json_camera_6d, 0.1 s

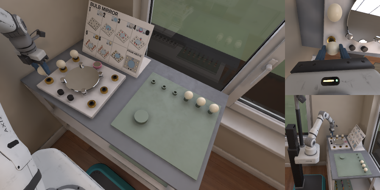R -484 -121 706, -8 55 83, 96 28 -10, 44. Base. Camera 671, 8 -56 -82
{"arm": {"position": [-0.484, -0.121, 0.706], "rotation": [0.283, -0.784, 0.552, 0.956, 0.277, -0.097], "gripper": 0.044}, "base": [0.000, 0.000, 0.000]}

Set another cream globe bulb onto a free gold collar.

{"arm": {"position": [-0.489, -0.116, 0.716], "rotation": [0.241, -0.793, 0.559, 0.966, 0.249, -0.063], "gripper": 0.034}, "base": [0.000, 0.000, 0.000]}
